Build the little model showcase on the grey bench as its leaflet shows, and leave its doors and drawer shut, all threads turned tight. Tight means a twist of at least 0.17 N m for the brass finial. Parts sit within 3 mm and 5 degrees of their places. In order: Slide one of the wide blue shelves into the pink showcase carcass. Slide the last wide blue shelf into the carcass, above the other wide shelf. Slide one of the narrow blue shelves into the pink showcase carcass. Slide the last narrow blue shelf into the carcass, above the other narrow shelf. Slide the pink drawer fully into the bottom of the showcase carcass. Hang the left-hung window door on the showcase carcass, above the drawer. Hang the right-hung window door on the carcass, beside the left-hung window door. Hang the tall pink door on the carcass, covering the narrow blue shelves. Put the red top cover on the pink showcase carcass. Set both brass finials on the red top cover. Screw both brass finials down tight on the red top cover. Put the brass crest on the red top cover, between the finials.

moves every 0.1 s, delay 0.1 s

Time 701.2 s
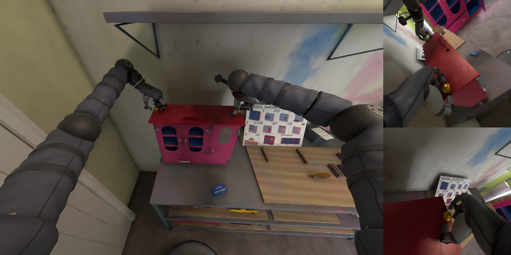C543 R557597379500600500576500565024t515520607i516575608m507544570r490540561l478540556e597552305 L456597384501600500401501512023t517479607i517426608m507456569r491460561l479460555e422565316

Rr500500502l500500502 Ll500500502
Rr500500502 Lr500500502
Rr500500502l500500502 Ll501501502
Rm500500501
Rl501500501
Rl501499501
hold
R500497500 L500497500
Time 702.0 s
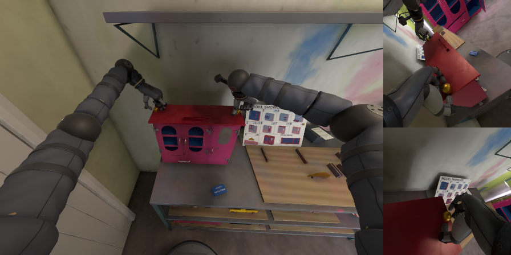C543 R557597379500600500576500565023t516520607i516573608m507544574r490540566l479539560e597552306 L456597384501600500401501512023t516479606i517426608m507456574r491460566l479461559e422565316

R500493500 L500493500
R500487500 L500487500
R500481499 L500481500
R500478499 L500479499
R500479499 L501479499
